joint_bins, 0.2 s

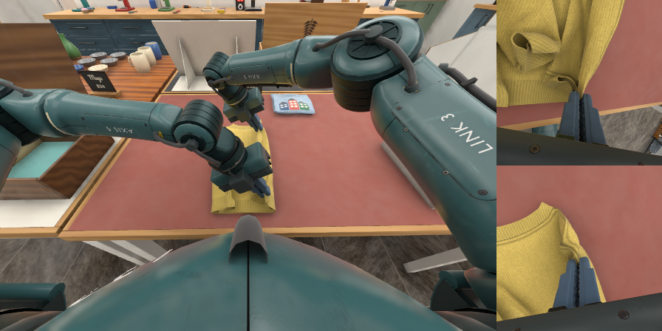R joints 105 -10 -121 52 -81 93 -120, 564 -33 53, 15 -48 -86, -11 -88 47, 3. L joints 94 31 -93 127 -93 56 -80, 316 -35 54, 1 -52 -86, 5 -85 52, 4. Torso joints 256. Base. Head 0 49. Camera 107 0 381, 66 0 -75, 0 -100 0

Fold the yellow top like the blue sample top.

125 117 123 118 125 133 135 6 123 141 126 134 123 116 125 4 126 128 128 128 128 128
